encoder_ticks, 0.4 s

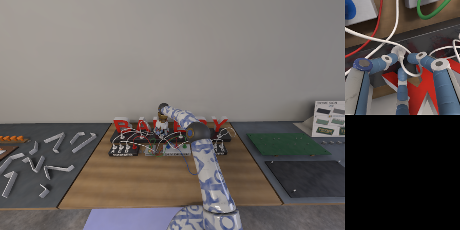R joints -4 58 33 54 155 -63 163, 679 227 84, 14 15 -98, 67 72 20, 21, tips 0 -18 146, 16 9 146, -17 10 147. Torso joints 524. Base. Camera 29 150 717, 82 -2 -58, -2 -100 0
2006,2711,2424,2664,3808,1330,3898,21,0,-18,146,16,9,146,-17,10,147,524,0,0,2048

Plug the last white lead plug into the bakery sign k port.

1993,2720,2417,2642,3803,1306,3901,19,0,-16,146,14,8,146,-15,9,147,524,0,0,2048
